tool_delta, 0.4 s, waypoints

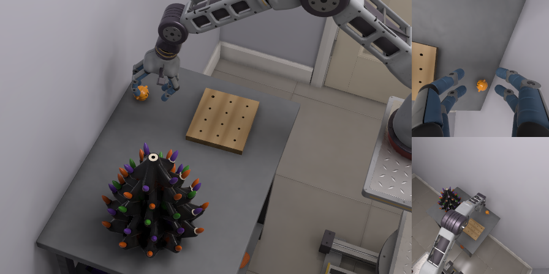R -85 1400 1235, -25 97 1, -97 -25 0, 56, tips 18 -36 147, 18 36 147, -18 36 147, -18 -36 147. Camera 1545, 4 79 61, 100 -4 0

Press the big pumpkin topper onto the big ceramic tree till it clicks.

R425524561494497549501t500500500i500500500m500500500r500500500
